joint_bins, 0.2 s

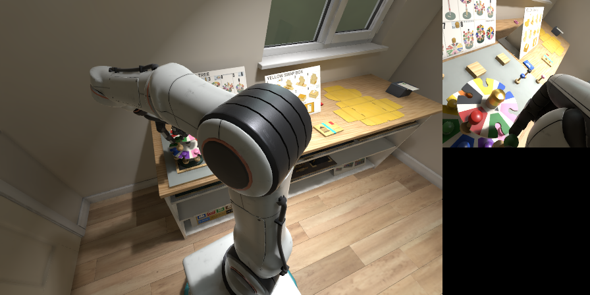R joints -23 5 100 -69 106 79, 533 58 230, 0 0 -100, 11 -99 0, 7, tips 21 46 176, 23 84 178, 10 64 89, -14 60 80, -31 60 72. Torso joints 400. Camera 13 121 688, 62 -31 -72, -44 -90 0

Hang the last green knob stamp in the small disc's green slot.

131 131 126 129 125 128 0 128 128 128 128 128 128 128 128 128 128 128 128 128 128 128 128
